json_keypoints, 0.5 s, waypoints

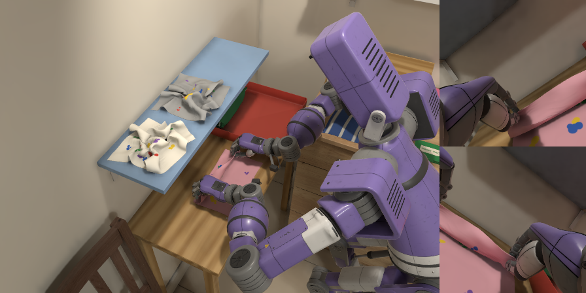R 557 -33 33, 56 5 -83, 82 6 56, 0, tips 18 43 122, 21 56 123, 5 47 125, -13 49 122. L 567 183 40, 56 4 -83, -83 -7 -56, 0, tips 17 -45 122, 22 -58 126, 4 -52 123, -12 -51 122. Base. Camera 37 833 1168, 38 -56 -73, -85 -53 -4
{"right": {"points": [489.2, -38.9, 132.5, 548.3, -33.5, 27.8, 564.8, -32.2, 39.0], "thumb": [17.8, 42.9, 121.7], "index": [21.2, 56.0, 123.4], "middle": [5.3, 47.1, 125.2], "ring": [-12.8, 49.0, 121.9]}, "left": {"points": [500.5, 178.1, 140.0, 558.8, 182.6, 34.7, 575.4, 184.0, 45.9], "thumb": [17.4, -45.2, 121.9], "index": [22.3, -57.6, 125.7], "middle": [4.1, -52.5, 123.5], "ring": [-12.4, -50.9, 121.6]}, "base": [0.0, 0.0, 0.000]}

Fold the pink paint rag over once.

{"right": {"points": [487.9, -39.3, 126.6, 543.7, -33.9, 20.0, 560.5, -32.6, 30.8], "thumb": [17.2, 57.1, 115.4], "index": [20.6, 48.4, 120.4], "middle": [5.1, 40.2, 121.6]}, "left": {"points": [493.4, 178.9, 125.8, 548.7, 183.5, 19.0, 565.6, 184.9, 29.6], "thumb": [17.6, -59.1, 115.4], "index": [19.8, -43.6, 120.3], "middle": [4.7, -50.4, 122.7], "ring": [-12.4, -51.3, 121.6]}, "base": [-1.0, 0.0, 0.000]}
